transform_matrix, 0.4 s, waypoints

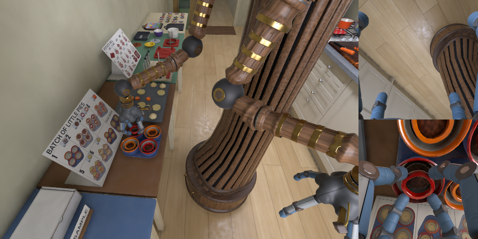R 599 -113 63, 0 0 -100, 86 51 0, 56, tips 0 -38 179, 37 -1 179, 0 38 179, -38 0 178. L 110 590 223, 0 0 -100, 97 -25 0, 195, tips 0 110 179, 110 0 179, 0 -110 179, -110 0 179. Base. Camera 580 623 841, -23 -66 -72, -94 34 -1
right matrix: -0.513 0.858 0.003 0.599 0.858 0.513 0.002 -0.113 -0.001 0.004 -1.000 0.063; gripper: 0.056; thumb: 0.000 -0.038 0.179; index: 0.037 -0.001 0.179; middle: 0.000 0.038 0.179; ring: -0.038 0.000 0.178
left matrix: 0.251 0.968 0.002 0.110 0.968 -0.251 -0.001 0.590 0.000 0.002 -1.000 0.223; gripper: 0.195; thumb: 0.000 0.110 0.179; index: 0.110 0.000 0.179; middle: 0.000 -0.110 0.179; ring: -0.110 0.000 0.179
base: 0.000 0.000 0.000

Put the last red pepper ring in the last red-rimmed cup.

right matrix: -0.500 0.866 0.001 0.598 0.866 0.500 0.002 -0.116 0.001 0.002 -1.000 0.079; gripper: 0.064; thumb: 0.000 -0.043 0.179; index: 0.043 -0.001 0.179; middle: 0.000 0.043 0.179; ring: -0.044 0.000 0.178
left matrix: 0.264 0.965 0.007 0.110 0.965 -0.264 -0.001 0.589 0.001 0.008 -1.000 0.223
base: 0.000 0.001 0.000
